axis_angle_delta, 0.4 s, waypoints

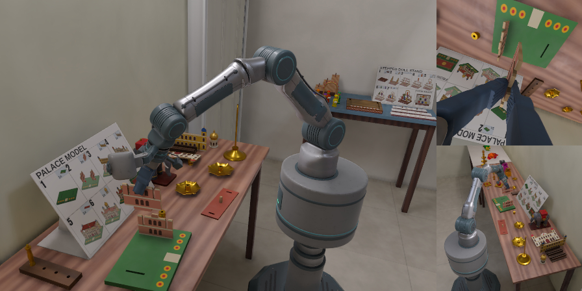R 595 464 232, 40 -3 -92, 3 100 -1, 5. Base. Camera 222 1246 778, 16 -89 -43, -98 -19 3

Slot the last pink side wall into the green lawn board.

position: -1.4 10.9 -9.0; rotation: 0.44 0.44 0.78 0.7; gripper: 0.0
base: 0.0 0.0 0.0
